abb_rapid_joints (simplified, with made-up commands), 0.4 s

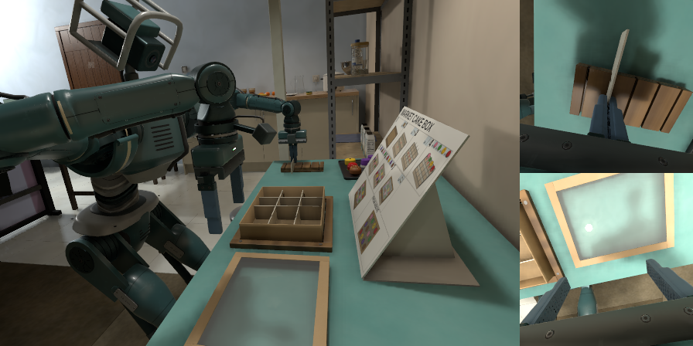R joints 120 71 -108 112 -77 96 -139, 397 -338 163, 0 0 -100, -1 -100 0, 110. L joints 109 78 -117 103 92 -81 114, 410 426 42, 0 -1 -100, 100 1 0, 1. Torso joints 264. Base. Camera 579 -797 373, -24 93 -29, 97 22 -9
T_ROB_R: MoveAbsJ [119.9,70.8,-107.7,111.8,-77.2,96.3,-139.3], v10, fine, tool0;
T_ROB_R: g_MoveTo 110.0;
T_ROB_L: MoveAbsJ [108.8,77.7,-117.0,102.5,92.5,-80.8,114.0], v10, fine, tool0;
T_ROB_L: g_MoveTo 1.0;
Set_torso [264.0];
Set_base [0.0,0.0,0.0];

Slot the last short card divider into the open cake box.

T_ROB_R: MoveAbsJ [119.7,70.9,-107.8,111.9,-77.4,96.0,-139.3], v10, fine, tool0;
T_ROB_L: MoveAbsJ [116.3,77.2,-115.6,103.1,96.0,-88.8,114.0], v150, fine, tool0;
T_ROB_L: g_MoveTo 0.0;
Set_torso [265.9];
Set_base [-0.1,0.0,0.0];
